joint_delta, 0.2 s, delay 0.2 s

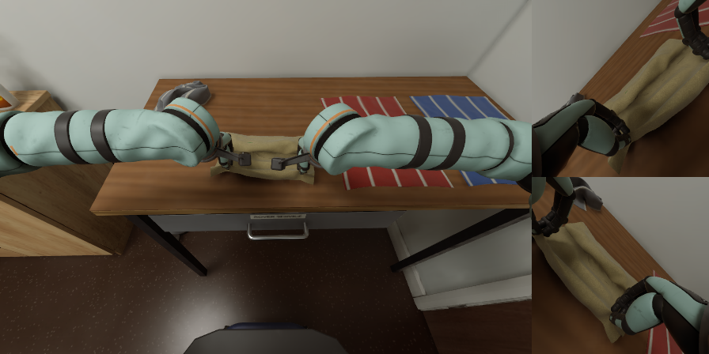R joints 89 53 -66 124 89 -112 127, 501 -82 154, -3 3 -100, 100 -3 -3, 0, tips 13 36 102, 17 47 104, 3 46 103. L joints 91 56 -70 122 85 -101 117, 516 88 152, -3 -3 -100, -100 4 3, 0, tips 13 -37 102, 18 -48 104, 3 -47 104. Torso joints 146. Base. Head 0 39. Camera 211 0 524, 59 0 -81, 0 -100 0

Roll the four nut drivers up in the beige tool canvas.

R520506532436561527427500t501507498i500493498m500499500 L523496522433570518434500t501492497i500506498m500502500 B500500500
